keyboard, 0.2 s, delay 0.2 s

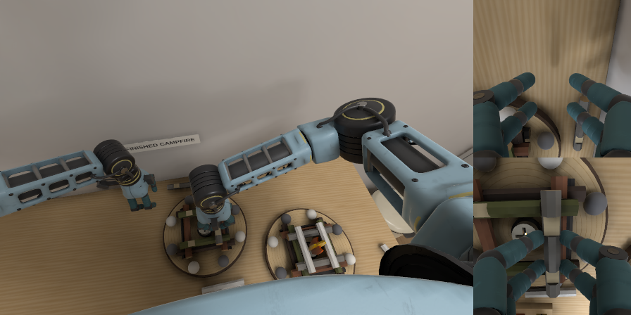R -56 611 187, 0 100 0, 99 0 16, 12, tips 19 -14 131, 19 14 131, -19 15 131, -19 -14 131. L -276 632 266, 0 100 0, -14 0 99, 35, tips 18 25 131, 19 -25 131, -19 -25 131, -19 25 131. Base. Camera 1463, 0 84 55, 100 0 0

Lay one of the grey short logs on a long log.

R> a2 f9 q1 x12
